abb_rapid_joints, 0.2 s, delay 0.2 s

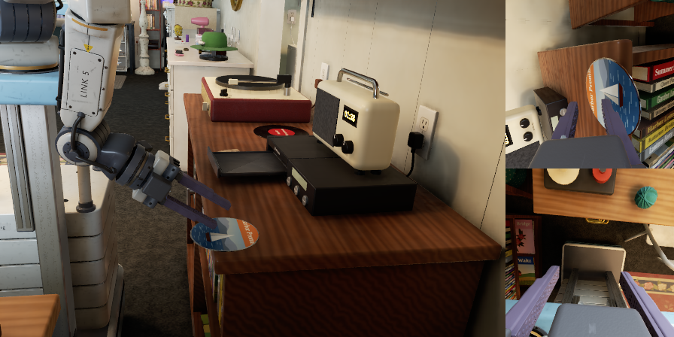R joints -49 3 116 0 60 49, 505 59 312, 0 0 -100, 0 -100 0, 80. L joints 33 63 138 -131 70 109, 489 520 41, 0 84 -54, 1 -54 -84, 31. Torso joints 742. Camera 1166 435 383, -92 19 -35, 18 98 6
T_ROB_R: MoveAbsJ [-48.6,3.0,116.4,-0.3,60.4,48.8], vmax, fine, tool0;
T_ROB_R: g_MoveTo 80.0;
T_ROB_L: MoveAbsJ [32.6,63.3,137.5,-131.0,70.2,109.4], vmax, fine, tool0;
T_ROB_L: g_MoveTo 30.5;
Set_torso [742.4];

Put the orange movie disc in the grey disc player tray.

T_ROB_L: MoveAbsJ [9.9,80.1,132.0,-105.7,82.9,122.2], vmax, fine, tool0;
